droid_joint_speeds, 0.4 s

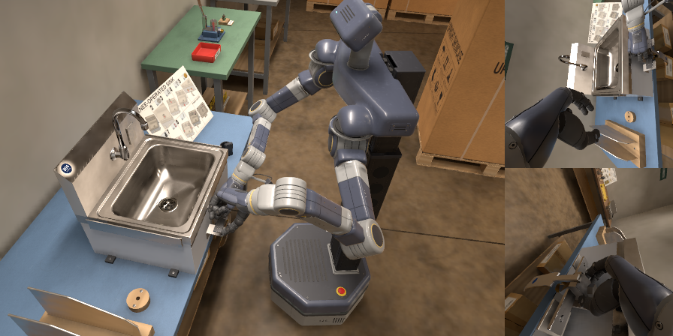R joints -3 49 -78 80 15 -54 2, 480 171 854, 52 -11 -85, 25 97 3, 28, tips 16 24 124, 25 67 126, 5 67 126, -10 43 55, -22 41 51. L joints 85 77 -42 85 99 -89 -74, 458 476 1173, 54 20 -82, -47 88 -10, 37, tips 15 -21 124, 24 -73 125, 6 -73 125, -10 -41 66, -22 -39 60. Torso joints 590. Base. Camera 410 1069 1927, -4 -72 -69, -100 3 2

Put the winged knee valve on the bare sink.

[0.00, -0.04, -0.01, -0.05, -0.04, 0.05, 0.01, 0.86, 0.000, 0.000, 0.000, 0.000, 0.000, 0.000, 0.000, 0.000, 0.000, 0.000, 0.000, 0.000, 0.000, 0.000, 0.000, 0.00, 0.00, 0.00, 0.00, 0.00, 0.00, 0.00, 0.61, 0.000, 0.000, 0.000, 0.000, 0.000, 0.000, 0.000, 0.000, 0.000, 0.000, 0.000, 0.000, 0.000, 0.000, 0.000, 0.000, 0.000, 0.000, 0.000]
